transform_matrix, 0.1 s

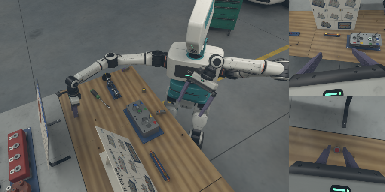R 490 -698 41, 19 -18 -97, -69 -73 0, 52. L 407 35 259, 50 -28 -82, -50 -87 0, 128. Base. Camera 1062 41 1025, -63 -25 -73, -32 95 -5
right matrix: 0.703 -0.686 0.188 0.490 -0.662 -0.728 -0.180 -0.698 0.260 0.003 -0.966 0.041; gripper: 0.052
left matrix: 0.711 -0.500 0.495 0.407 -0.411 -0.866 -0.285 0.035 0.571 -0.001 -0.821 0.259; gripper: 0.128
base: 0.000 0.000 0.000

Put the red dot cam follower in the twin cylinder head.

right matrix: 0.704 -0.685 0.188 0.490 -0.662 -0.728 -0.177 -0.698 0.258 0.001 -0.966 0.031
left matrix: 0.711 -0.499 0.496 0.407 -0.410 -0.866 -0.284 0.035 0.571 -0.001 -0.821 0.259
